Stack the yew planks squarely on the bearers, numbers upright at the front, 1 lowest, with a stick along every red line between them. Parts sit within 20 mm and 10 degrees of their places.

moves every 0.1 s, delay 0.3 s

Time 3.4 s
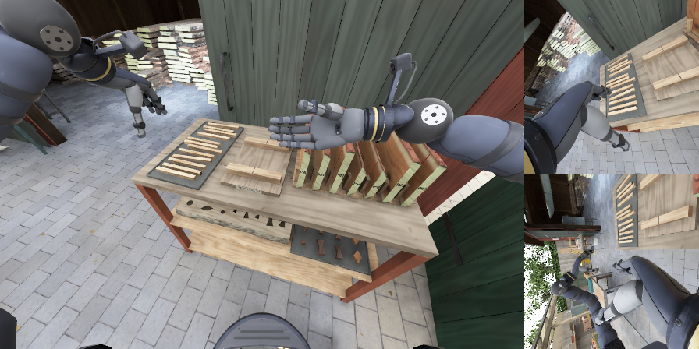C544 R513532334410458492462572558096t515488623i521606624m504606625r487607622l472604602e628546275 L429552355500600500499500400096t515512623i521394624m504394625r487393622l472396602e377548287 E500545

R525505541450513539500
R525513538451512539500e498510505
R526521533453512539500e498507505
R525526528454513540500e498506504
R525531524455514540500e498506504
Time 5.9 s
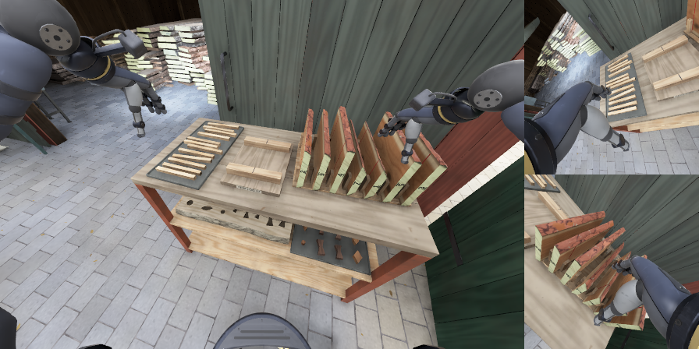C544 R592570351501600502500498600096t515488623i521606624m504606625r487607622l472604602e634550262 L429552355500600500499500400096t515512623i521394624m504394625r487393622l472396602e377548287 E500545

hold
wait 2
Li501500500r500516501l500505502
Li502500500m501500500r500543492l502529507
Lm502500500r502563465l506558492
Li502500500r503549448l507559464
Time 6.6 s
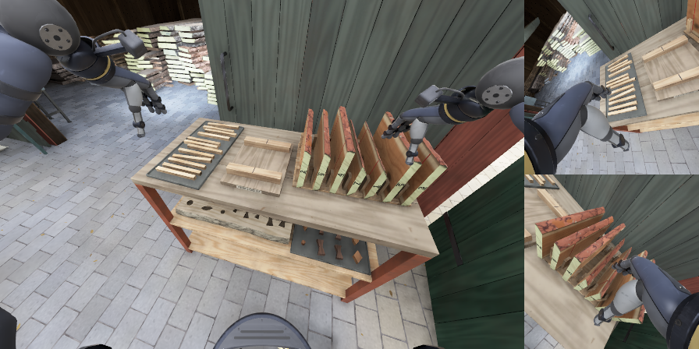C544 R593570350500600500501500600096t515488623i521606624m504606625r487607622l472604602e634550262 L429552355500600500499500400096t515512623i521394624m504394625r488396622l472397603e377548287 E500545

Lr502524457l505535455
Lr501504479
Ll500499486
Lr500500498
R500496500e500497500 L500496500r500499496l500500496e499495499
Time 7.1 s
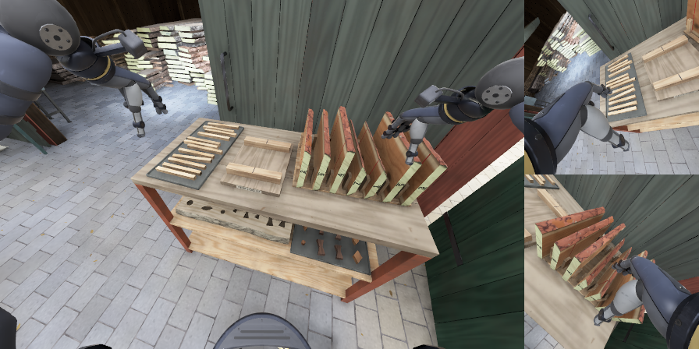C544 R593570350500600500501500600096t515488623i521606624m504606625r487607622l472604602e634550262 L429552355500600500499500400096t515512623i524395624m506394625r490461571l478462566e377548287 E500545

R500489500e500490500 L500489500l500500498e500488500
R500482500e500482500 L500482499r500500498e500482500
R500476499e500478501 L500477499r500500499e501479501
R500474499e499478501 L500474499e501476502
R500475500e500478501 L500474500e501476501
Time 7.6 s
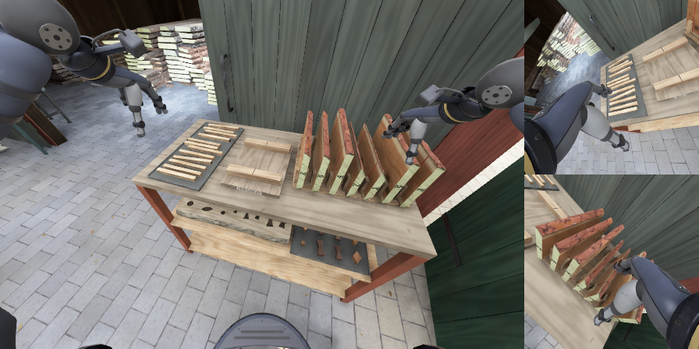C544 R593570350500600500501500600096t515488623i521606624m504606625r487607622l472604602e634550262 L429552355500600500499500400096t515512623i524395624m506394625r490460566l478461560e377548287 E500545

R500477500e500477500 L500477500e500477500
R500478500e500477500 L500478500e500478500
R500480500e500478499 L500480500e499479499
R499486500e501481498 L500486500e498483498
hold
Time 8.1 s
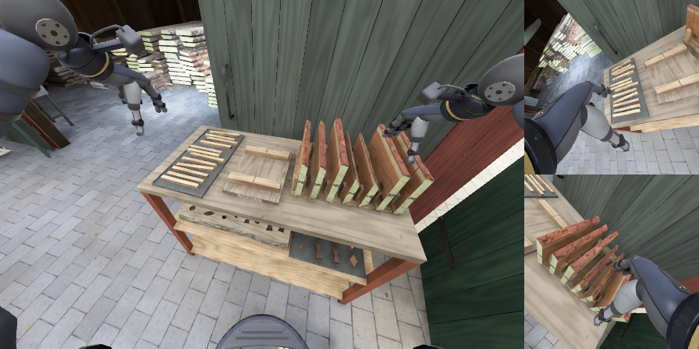C544 R593569350500600500501500600096t515488623i521606624m504606625r487607622l472604602e633550263 L429551355500600500499500400096t515512623i524395624m506394625r490460566l478461560e378547288 E500545

hold
hold
hold
hold
B501500502
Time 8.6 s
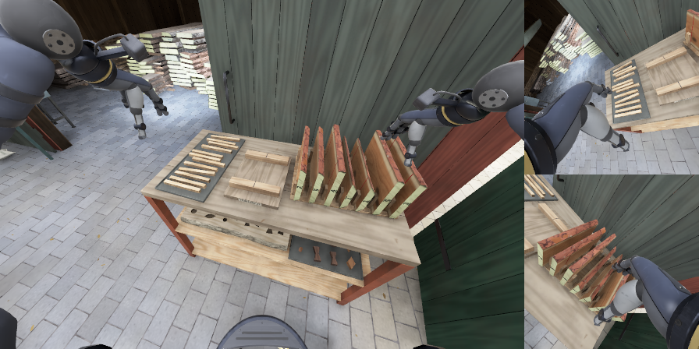C544 R593571350500600500501500600096t515488623i521606624m504606625r487607622l472604602e634550262 L429553355500600500499500400096t515512623i524395624m506394625r490460566l478461560e377548287 E500545

B509500513
B521501530
L497502504 B531501544
R496502508 B533501544
L497503505 B526501534
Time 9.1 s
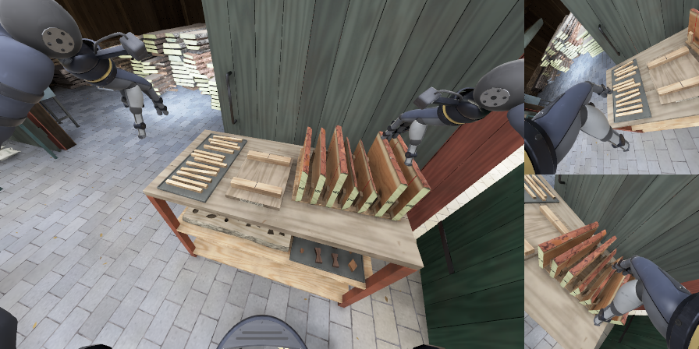C544 R593570351500600501501499600096t515488623i521606624m504606625r487607622l472604602e633551264 L429552356500600501499501400096t515512623i524395624m506394625r490460566l478461560e377549290 E500545

R500499498 B513500517
R504497490 L503495491 B510500494
R505496487501500501500 B520500473
R505498494 L505495495 B534499456
L504504510 B544498444
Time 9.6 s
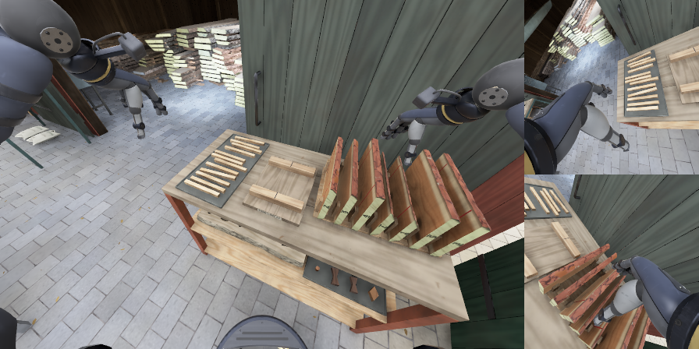C544 R593571350501600499501501600096t515488623i521606624m504606625r487607622l472604602e635550260 L429554355501600499499499400096t515512623i524395624m506394625r490460566l478461560e378548285 E500545

B548497440
R501503507 B545498446
B535499459
R501495489 B520499476
hold
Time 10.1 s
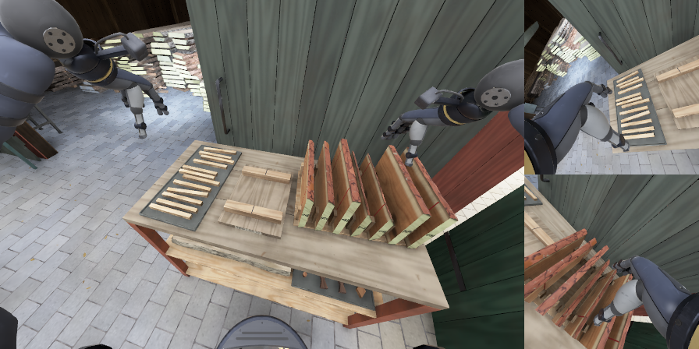C545 R593571349500600499501501600096t515488623i521606624m504606625r487607622l472604602e634550258 L430554355500600499499499400096t515512623i524395624m506394625r490460566l478461560e378548284 E500545

R496495489 L495496487
hold
hold
hold
hold
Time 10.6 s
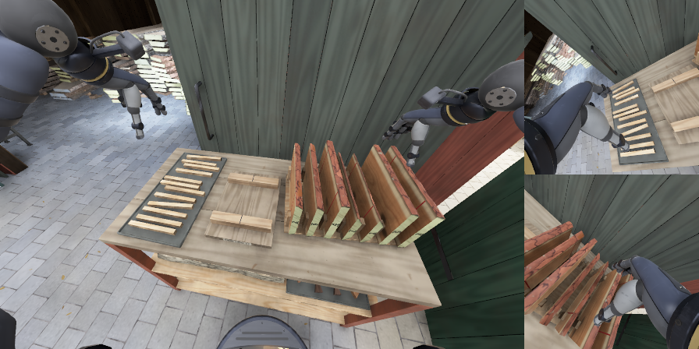C544 R593569350500600501501499600096t515488623i521606624m504606625r487607622l472604602e634551264 L429552355500600501500501400096t515512623i524395624m506394625r490460566l478461560e377548289 E500545

hold
hold
hold
hold
R502507505500505500500t500507501i500493501m500492500r500493500l500495503 L497515506t500493501i500511501m500508500
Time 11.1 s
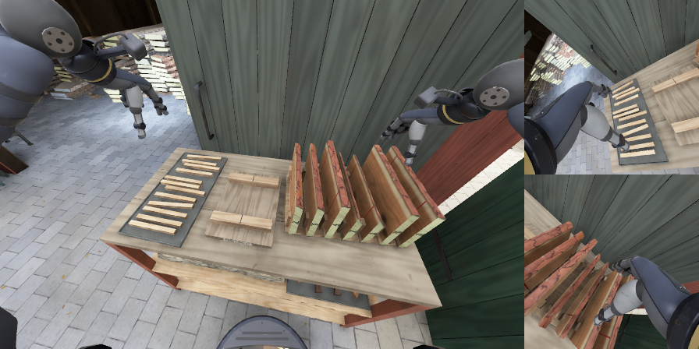C544 R593571350500600500501500600096t515488623i521606624m504606625r487607622l472604602e633550262 L429553355500600500499500400096t515512623i524395624m506394625r490460566l478461560e377548287 E500545

R503512508501511500500t500512501i500488501m500488500r500488500l500491505 L492529510500501500500t500488501i500515501m500512500
R503513506501515499500t500512501i500487501m500488500r500488500 L487538509500502500500t500488501i500514500m500512500
R502512505502517499500t500512500i500488500m500488500r500488500l501490504 L484543508500503500500t500487500i500511500m500512500
R501513505502518499500t500512500i500489500m500488500r500488500l501490503 L483546509500503500500t500488500i500512500m500512500
R503513506502518499500t500513500i500489500m500488500r500488500l501491502 L484547511500503500500t500487500i500513500m500512500
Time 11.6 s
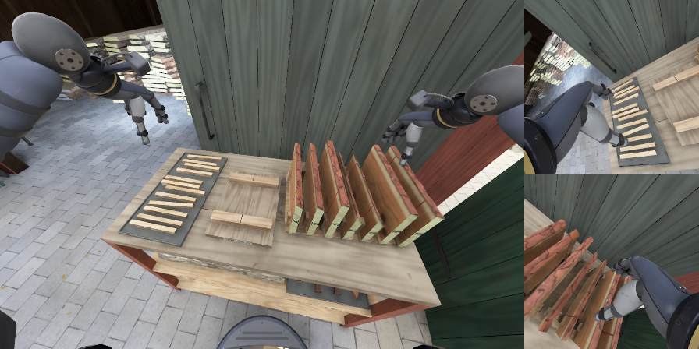C544 R594574352500600501515499599081t515499624i521594626m504596625r488596622l472597606e633551263 L426563358500600500498500400080t515502624i524409625m506405625r490460566l478461560e374553283 E500545

R504514507501518499500t500513500i500489500m500488500r500488500l500487501 L486548512500503500500t500487500i500512500m500512500
R504514507501518499500t500511500i500488500m500488500r500488500l500488500 L486547511500503500500t500489500i500512500m500512500
R503513506502518499500t500509500i500495500m500495500r500495500l500490500 L485546510501503500500t500490500i500505500m500512500e495510488
R503512506502518499500t500502500i500495500m500495500r500495500l500496500 L484547510501503500500t500492500i500505500m500505500e496508490
R502512506501518499500t500502500m500497500r500497500l500498500 L484547510500503500500t500498500m500505500e499511494
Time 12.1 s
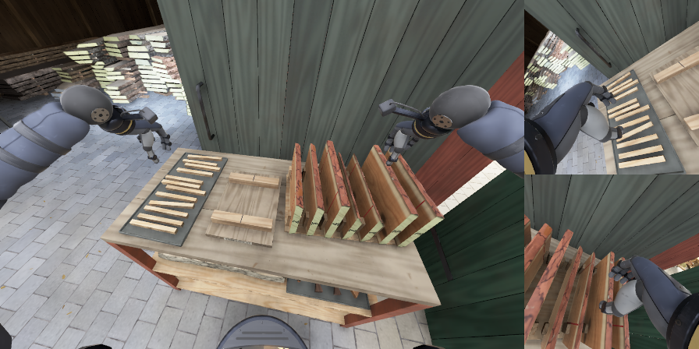C544 R596582356503600503547496588046t515517624i521577626m504577625r488578622l473579609e631553269 L418589364500600499492499400043t515483624i524427625m506423625r490460566l478461560e371562276 E500545

R502513506501518500500m500499500 L485547510500503500500t500497500
R503513506501518499500t500507499i500495499m500498499 L486547511501503500500i500502499m500503499
R503513506501518499500t500502500i500498500m500499500 L486547510501503500500t500491498i499505499m500505498r500500498l501499498
R503512505501518499500t500508498i500496499m500497499 L486547510500503500500t500498500i500501500m500501500r500499500l501500500
R502512505500518499500t500498500i500502500m500500501e488502518 L486547509500503500500i500498501m500499501r500500501
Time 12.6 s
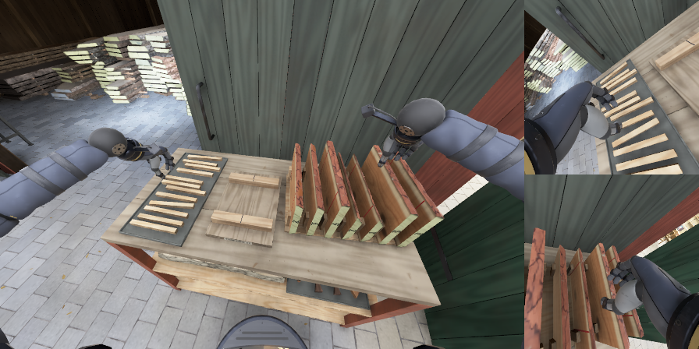C544 R597589359505600505574493567036t515522624i521571625m504573625r488572622l473574609e627556277 L409615370500600500486500401029t515476624i524432625m506431625r490460566l478461560e371569273 E500545

R502512505500518498500 L488547508501503500500t500503501r500500501l500500501e507515505
R502512505501518498500 L489546508501502500500e509515507
R501512504501518498500 L492538506500502500500e509513506
R501512504500518498500 L495530503500502500500e507510504
R501512503500518498500 L497515502e504506502
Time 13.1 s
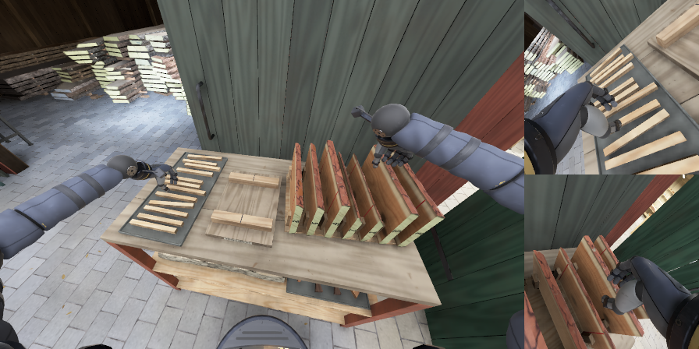C544 R599595362509600504592490537034t515523624i521571625m504572626r488572622l473574609e620558287 L402641375500600500481500402027t515474624i524432626m506432625r490460566l479461560e375577276 E500545

R501513503500518498500e486493516 L499505500
R500513502500518497500e486482516
R500511501501517497500e485484516
R500510501500514497500e487489512
R500509501500511498500e488492511
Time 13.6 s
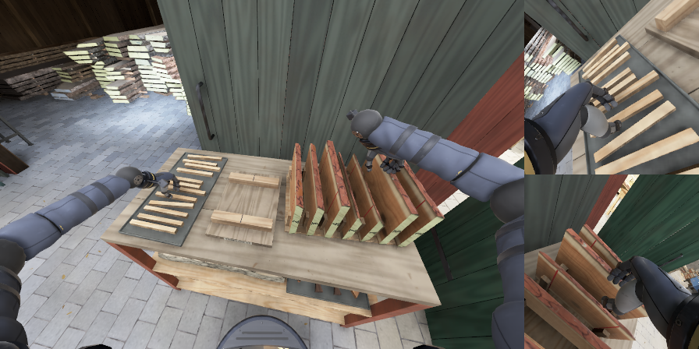C544 R599602364514599500599486504034t515522624i521571625m504572626r488572622l473574609e612556296 L401649376500600500479500402028t515474624i524431626m506432625r490460566l479461560e377580277 E500545

R500505500500506499500
hold
hold
hold
R499513500e498498502
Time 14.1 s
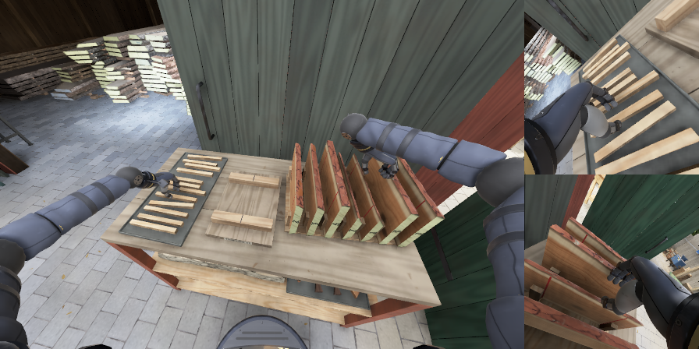C544 R600606364517598498598483487034t515522624i521571625m504572626r488572622l473574609e608553300 L401649376500600500479500402028t515474624i524431626m506432625r490460566l479461560e377580277 E500545

R498526500e496498503
R499528500e495499504
R499526500e495504504
R500525500
R500525500
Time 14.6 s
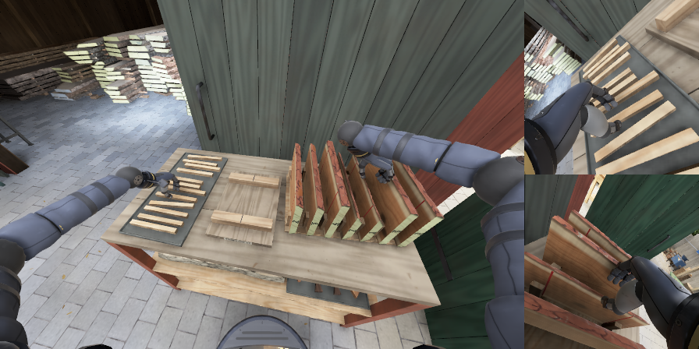C544 R599615364517598498598483487034t515522624i521571625m504572626r488572622l473574609e606553301 L401649376500600500479500402028t515474624i524431626m506432625r490460566l479461560e377580277 E500545

R500524500
R500521500
R500512500
R500504500
hold
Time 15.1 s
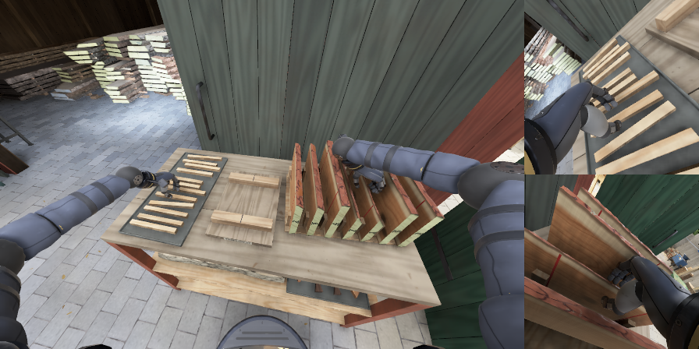C544 R599628364517598498598483487034t515522624i521571625m504572626r488572622l473574609e604559302 L401649376500600500479500402028t515474624i524431626m506432625r490460566l479461560e377580277 E500545

hold
R500499499t500504500i500496500m500494499r500495500l500495500
R500498500
Ri500496500m500494499r500495500
Rt500503500i500496500m500495500r500495500l500495500
Rt500503500i500496500m500501500r500495500l500495500
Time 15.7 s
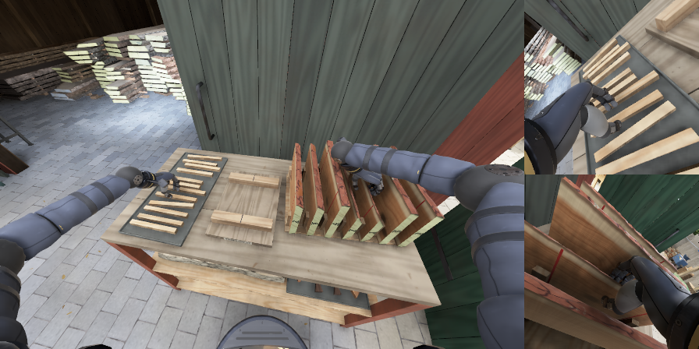C544 R599628364517599498598483487028t515525624i521568625m504568625r488569622l473571609e604559302 L401649376500600500479500402028t515474624i524431626m506432625r490460566l479461560e377580277 E500545

Ri500496500m500501500r500494500l500495500
Rt500499500i500496500r500499500l500495500
Rt500509498i500496499m500497499r500497499l500497500
Rt503529489i499486495m500491497r500494498
Rt506545477i499477490m500486495r501492497
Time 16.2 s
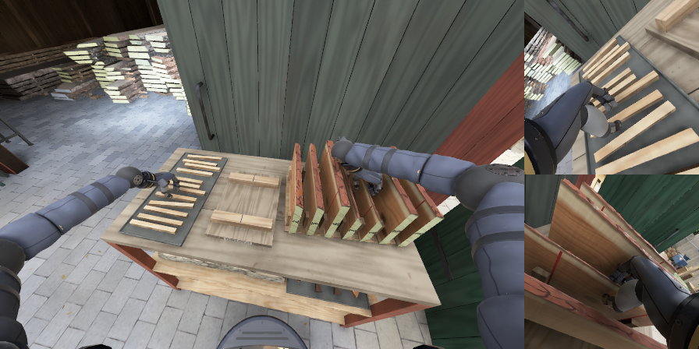C544 R599628364517598498598483488024t515527624i521564625m504567625r487564622l472564609e604559302 L401649376500600500479500402028t515474624i524431626m506432625r490460566l479461560e377580277 E500545

Rt507548472i499474488m501486495r501491497l500497499
Ri499472487m501485494l501496499
Rt507547472
R500499500
R500494500
R500487500
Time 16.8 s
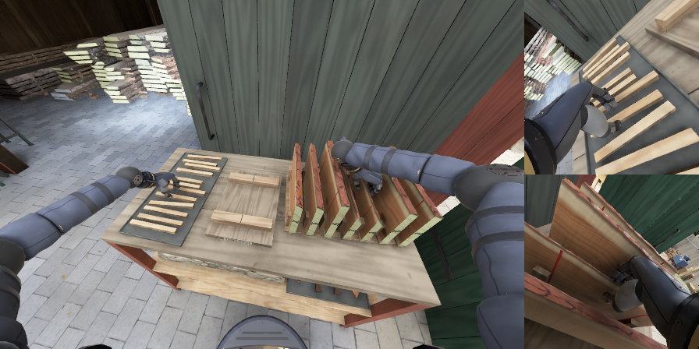C544 R599628364517599498598483488018t516531623i521563625m504563625r487564622l473562609e604559302 L401649376500600500479500402028t515474624i524431626m506432625r490460566l479461560e377580277 E500545

R500477500
R500467499e504482498
R500458498e504476499
R499450499e503469497
R493447499501500502500e500461498
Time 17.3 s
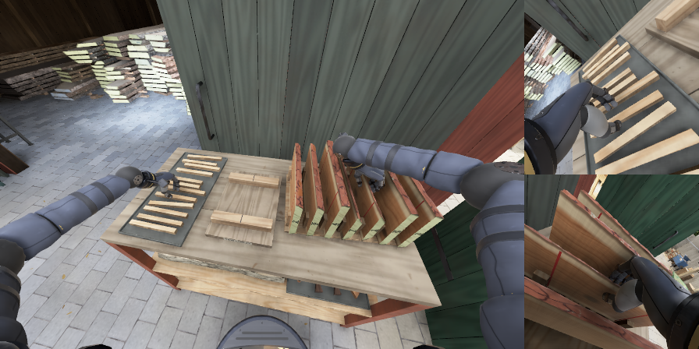C544 R599621364516599498598483488018t516530624i522562625m504563625r488563622l473561609e605555301 L401649375500600500479500402028t515474624i524431626m506432625r490460566l479461560e376580277 E500545

R486446499501500505500e496453497
R482446499501500507500e494453495
R480445499501500508500e493459494
R478446499501499509500e491462494
R476448499501499509500e488464494
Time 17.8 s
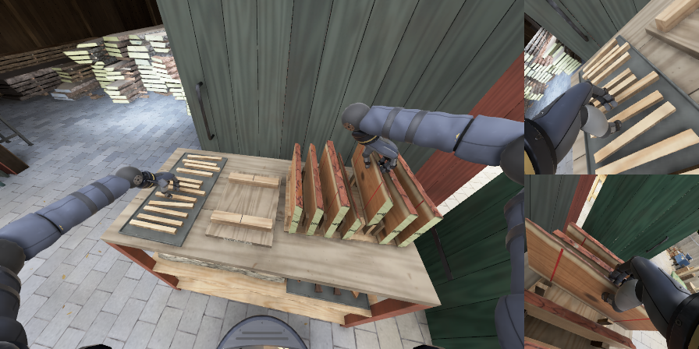C544 R594594364510599499599490488017t518530624i522563625m504562624r488561621l473559608e605534299 L401649375500600500479500402028t515474624i524431626m506432625r490460566l479461560e376580277 E500545

R470452500501500509500e485470497
R463458501501500509500t503548471e479472500
R456467502501500509500e476478504
R451476502501500508500e473482506
R448488503501500508500e471486508
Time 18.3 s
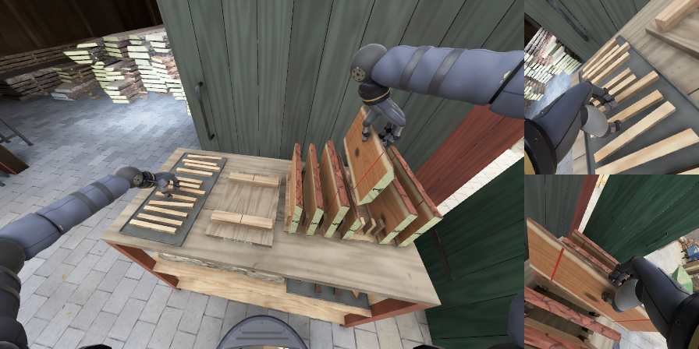C544 R578569364493600501599507489017t518530624i522563625m504562624r488561621l473559608e597516298 L401649376500600500479500402028t515474624i524431626m506432625r490460566l479461560e376580277 E500545

R447498503501501508500e472494511
R447506503501501508500e474502513
R448512503501500508500e474507515
R449517503501500507500e475509513
R451519502501501507500e476511513
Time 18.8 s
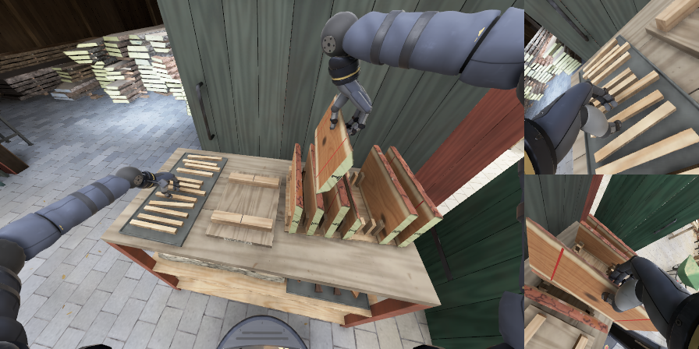C544 R550565366479598503597521488017t518530624i522563625m504562624r488561621l473559608e583512303 L401649376500600500479500402028t515474624i524431626m506432625r490460566l479461560e377580277 E500545

R452522502501501508500e477513512
R453524502501501508500e478515511
R455527501502501508500e479516511
R456529500502501509500e483521511
R458531500501501509500e483525511
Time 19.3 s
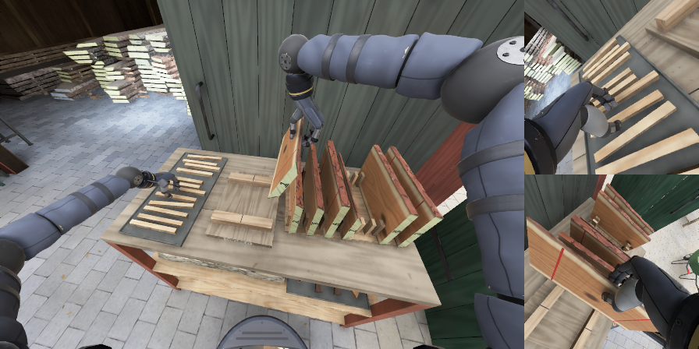C544 R522577368467594504593534487017t518530624i522563625m504562624r488561621l473559608e568518311 L401649376500600500479500402028t515474624i524431626m506432625r490460566l479461560e377580277 E500545

R460533500501502509500t502548471i498472487e483524509
R462536499502502510500e485523508
R464538499502501510500e487523506
R467540499502501510500
R471541499502501509500
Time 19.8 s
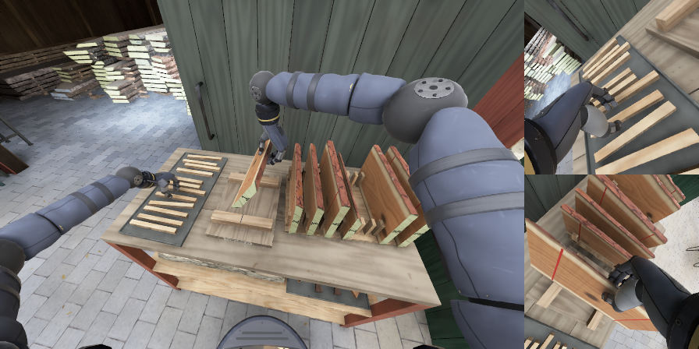C544 R498596369452588508586548485017t517530624i522563625m504562624r488561621l473559608e558531316 L401649375500600500479500402028t515474624i524431626m506432625r490460566l479461560e377580277 E500545

R478535499502501508500
R485527499502501506500
R494513499
R500502499
hold
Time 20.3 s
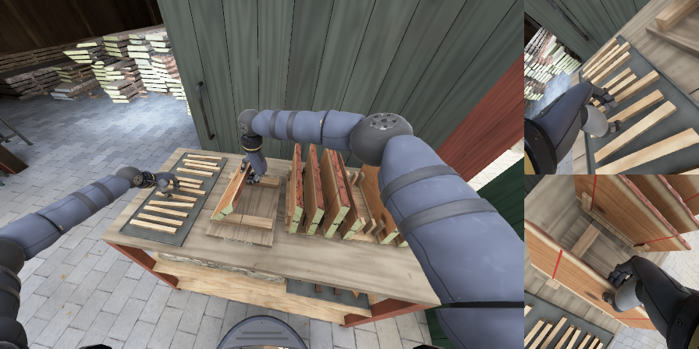C544 R483617369441580511578560485017t517530624i522563625m504562624r488561621l473559608e552545318 L401649375500600500479500402028t515474624i524431626m506432625r490460566l479461560e377580277 E500545

R501497499500500502500
hold
hold
hold
hold
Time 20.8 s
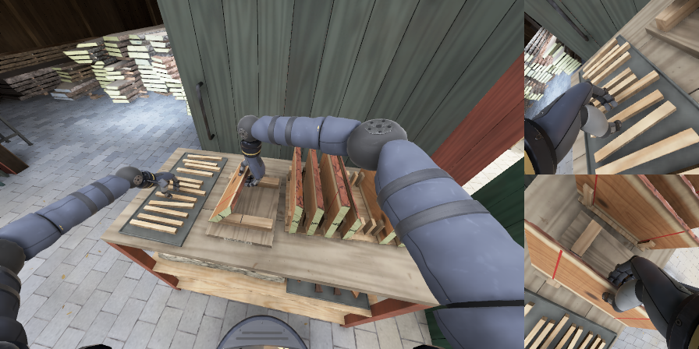C544 R483618369439579511577562485017t516530624i522563625m504562624r488561621l473559608e552546318 L401649376500600500479500402028t515474624i524431626m506432625r490460566l479461560e377580277 E500545

hold
R501496499
hold
R501497499
Rt502548471
hold
R504502498502498501500 L500503499
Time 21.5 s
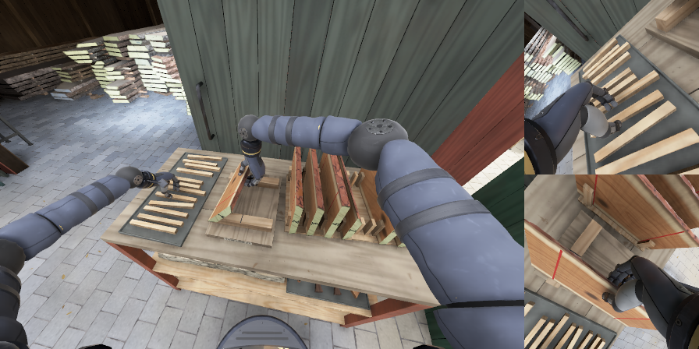C544 R483618369440579511577561485017t516530624i522563625m504562624r488561621l473559608e552546318 L401649375500600500479500402028t515474624i524431626m506432625r490460566l479461560e377580277 E500545

R510510497504495501500 L500510499
R514514497505495505500e522502500 L501515499e503504501
R512512497504497511500 L501515500e504505501
R510510497504499516500 L501511500
R509510497503500518500
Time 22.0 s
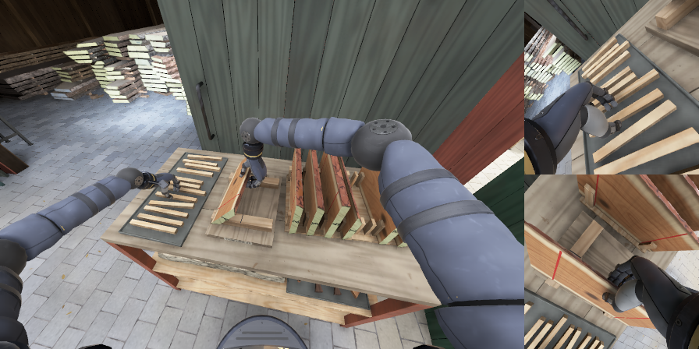C544 R485621368438578511577563491017t515530624i522563625m504562624r488562621l473559608e558547318 L401652375500600500479500402028t515474624i524431626m506432625r490460566l479461560e378581278 E500545

R508511498503501518500
R507512499503501518500 L500503498m501498501
R505513499503500518500
R504513499503500518500
R504513499502500516500
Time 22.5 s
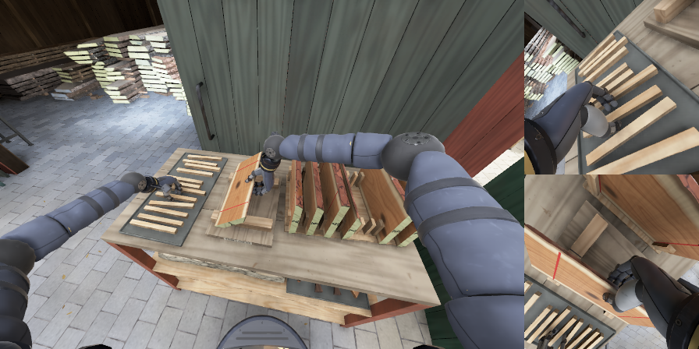C544 R489627368419556515556583496017t515530624i522563625m504563624r488562621l473559608e576556316 L401655376500600501479501402027t515474624i524431626m506433625r490460566l479461560e378583278 E500545

R507515498501500512500
R510517498
R512518497498501501500
R510514498
R509512497498501499500 Lm500498500
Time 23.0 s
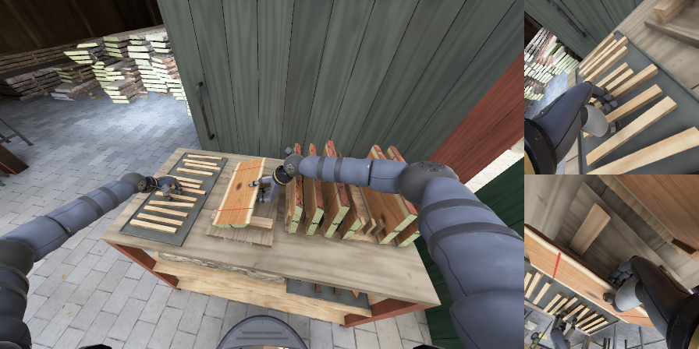C544 R492635367407533517533594499017t515530624i522563625m504563624r488562621l473559608e586569311 L401655376500600501479501402027t515475624i524431626m506432625r490460566l479461560e378583278 E500545

R502499501500500501500 L502500501500500500500m500499500
hold
R502499501
R501499499500500501500
hold
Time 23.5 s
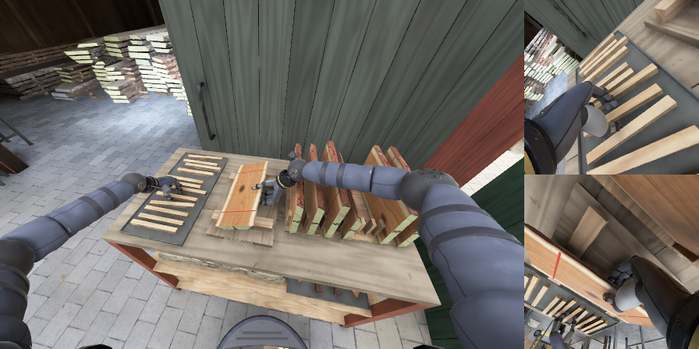C544 R494637368407533517533594499017t515531624i522563625m504563624r488562621l473559608e587569311 L401655376501600502479502402028t515475624i524431626m507431625r490460566l479461560e379583278 E500545

hold
R500502500497501495500t502538482i498478491m500489496r501495499 L502500499499500501500t500495500i500505500m500503500
R499504500494501490500t500514496i499492498m500496499r500498500 L502501498498500501500i500506500m500505500
R498501501495500490500t500499500i501501500m500501500r500500499l500501500 Lt500495500i500506500
R498504500497500491500t501498500i501502500m501501499r500501499l500501500 Lt500495500i500507500m500505500
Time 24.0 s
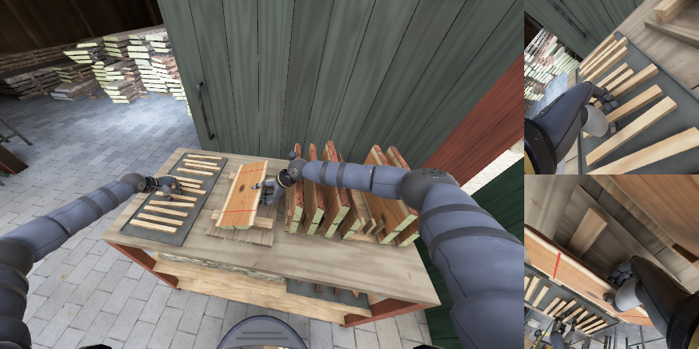C544 R494637368408534517534594498017t515530624i521563625m504563624r488562622l473559608e585569311 L401655376500600501479501402028t515475624i524432626m507431625r490460566l479461560e378583278 E500545

R497505500498500493500t501497500i501503500m500502499r500502499l500502500 Lt500495500i500506500m500505500
R498505500499500495500t501497500i500504500m500503500r500503500l500503500 L499500500t500500499i500502499m500505500
R499505500499500496500t501488500i501512500m500513500r500508499l500514500 Lt500501500m500505500
R499505499t501489500i500510500m500514500r501510499l500515500 Lt500493498i499506498m500502499
R499505499499501498500t500493500m500512499r501510499l500514499 Lt501485496i499508498m499503498r500500497l500500498
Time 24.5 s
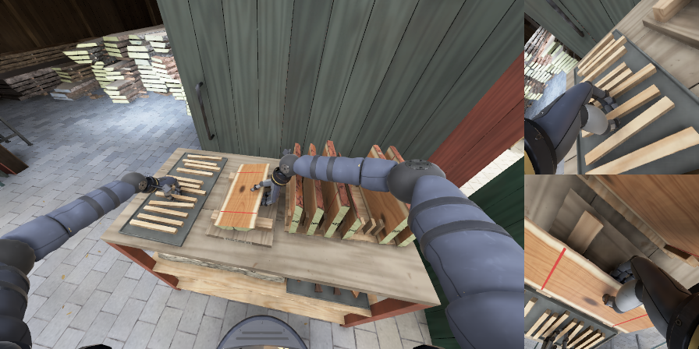C544 R493641368414549515548587491025t514527624i521566626m504566625r487567622l473564609e578566314 L401655375500600500479500402015t515469625i524439627m507438626r490460566l479461560e379583278 E500545

R501504499m500503500r501505499l500509499 L501498500t502479494i498510498m499505497
R507502497499500496500t500501501i500499500m500497501r500501500l500501500 L501490500i498511497m499507497r500500497l501500497
R514499496499500493500m500495501r499498500l500497500 L503480501m500508496r500500497
R519494495498500489500t500501500m500496500r499497501 L511474503i498512496r500500497l501499498
R522491495497500486500e497478504 L523473505r500500497l500500498
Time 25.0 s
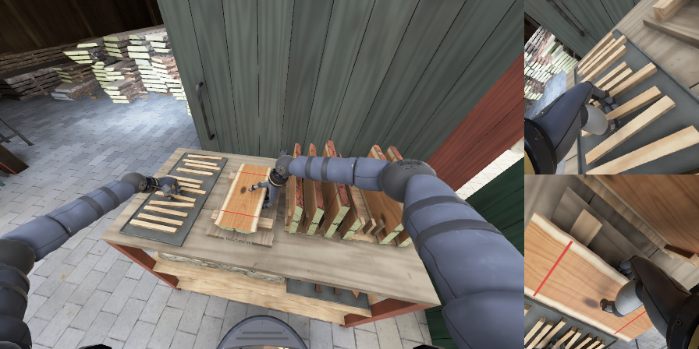C544 R493644367417553515552585490047t515517624i521577626m504580625r488580621l473583609e577566315 L401655376500600500479500402013t515468624i524440626m506439625r490460564l479461558e378582278 E500545

R519481497497500483500 L536474507
R513471498497500481500r500499500 L545477509i498511496m499507497r500500497l500500498
R508460501495499482500 L549480511499499500500
R505451506494499483500 L550482511
R507447509494499483500e472468502 L551484511r500499498l500499498e521500524
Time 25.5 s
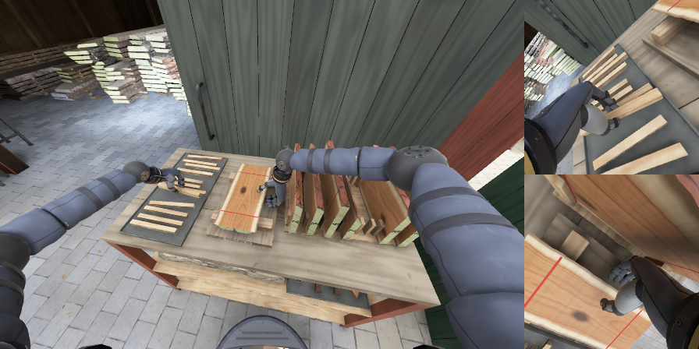C544 R504638365432573512572569487043t515518624i521576626m504576625r487577622l473579609e574554317 L413642378500600500479500402013t515468625i524441626m507440625r490460560l479461555e380580282 E500545

R512447510494498483500e473469500 L551486511e523500525
R521451510495498484500e482474498 L551488511e527502525
R531458510496497486500e492479497 L552489511r499499499l500499499e530502524
R541467510498497488500e504482496 L553490511e533501524
R547476508499498489500e513485495 L553491511501499500500e535500523
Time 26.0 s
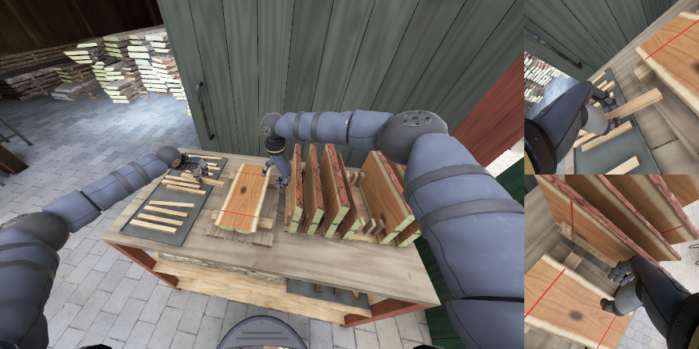C544 R511612368459591502590541483043t515518624i521576626m504576625r487576622l473579609e562537317 L441633384500600499480499402013t514468625i524441626m506440625r490459557l478459552e392580295 E500545

R551483506499498491500e520488495 L553493511t503482494r500498499
R553489504499498492500e525490493 L553494511
R554493503500499494500e529493492 L552498511
R554497503501499495500e531495491 L550502510
R554499502501499495500e530497491 L541508508
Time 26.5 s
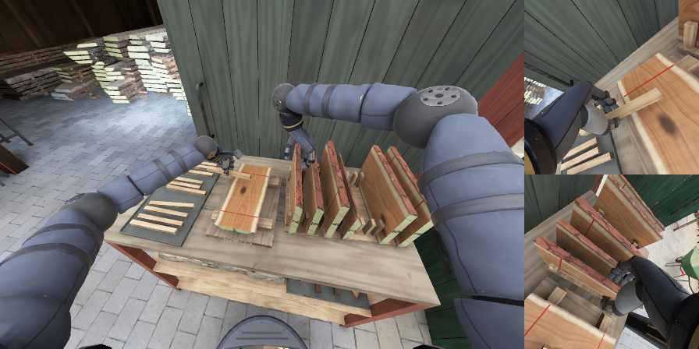C544 R535598373479598498597521486043t515518624i521576626m504576625r487576622l473579609e570530315 L469628390500600499481499402013t514468625i524441626m506440625r490458556l478458551e412581308 E500545

R554500501501499495500e529497490 L530511506
R554500500501499495500e528498489 L515508503
R553500499501499495500e526497488
R553501498500500495500
R554500499501500494500
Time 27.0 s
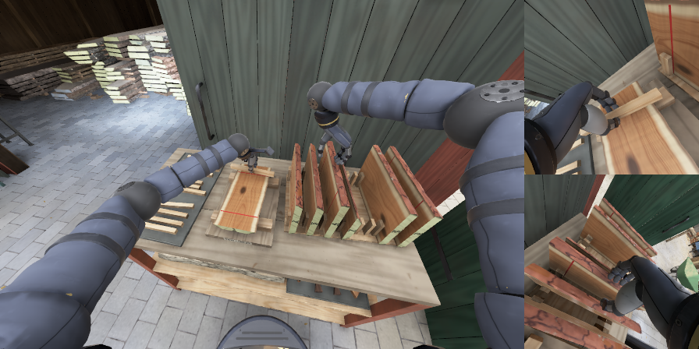C544 R565597374488599498599512488043t515518624i521576626m504576625r487576622l473579609e586528309 L491632394500600499481499402013t514468625i524441626m506440625r490457556l478458551e430581313 E500545

R555500499501500494500 Lt504482494i498512495
R555499498500501494500e523509489
R554498497500501493500e520507489
R551498497500501493500e518509490
R542498497500501494500e515510492
